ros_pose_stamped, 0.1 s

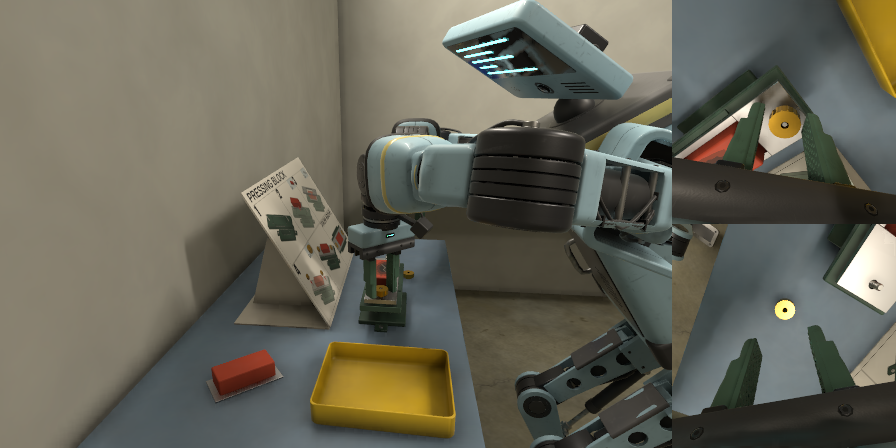R 444 -16 913, 0 0 -100, 71 71 0, 42. L 478 228 890, 1 0 -100, 73 69 0, 34. Base. Camera 387 916 1229, 23 -93 -30, -97 -23 -3
right_pose: {position: {x: 0.4443, y: -0.0158, z: 0.9125}, orientation: {x: -0.383, y: -0.924, z: 0.000, w: 0.000}}
right_gripper: {position: 0.0423}
left_pose: {position: {x: 0.4782, y: 0.2284, z: 0.8899}, orientation: {x: 0.395, y: 0.919, z: 0.001, w: 0.002}}
left_gripper: {position: 0.0344}
base: {forward: 0.0000, left: 0.0000, turn_left: 0.000}

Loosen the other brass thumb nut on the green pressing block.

right_pose: {position: {x: 0.4442, y: -0.0158, z: 0.9126}, orientation: {x: -0.383, y: -0.924, z: 0.000, w: 0.000}}
left_pose: {position: {x: 0.4783, y: 0.2285, z: 0.8896}, orientation: {x: 0.347, y: 0.938, z: 0.002, w: 0.002}}
